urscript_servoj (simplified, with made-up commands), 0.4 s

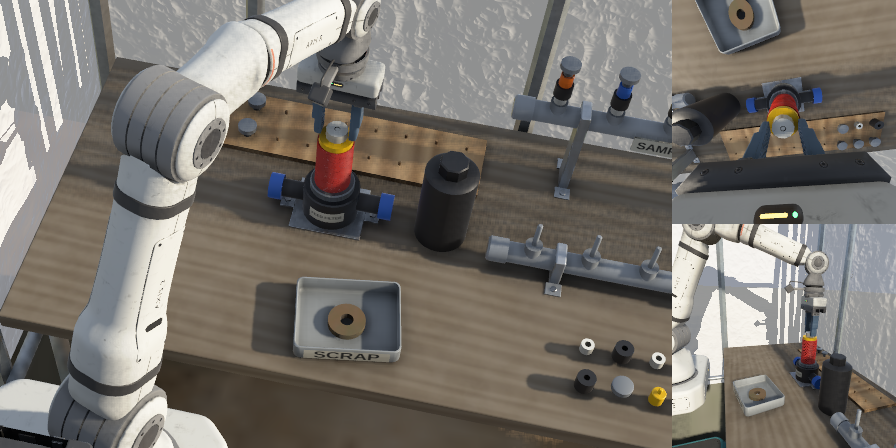R joints 20 18 93 0 69 164, 544 -181 187, -1 -1 -100, 7 100 -1, 40. Torso joints 371. Camera -530 -320 1354, 61 7 -79, 19 -98 6
servoj([0.3546, 0.3130, 1.6308, -0.0076, 1.2015, 2.8558])
rq_move(163)
set_torso([0.371])

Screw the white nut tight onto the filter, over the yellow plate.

servoj([0.3536, 0.3156, 1.6280, -0.0100, 1.2042, 2.0503])
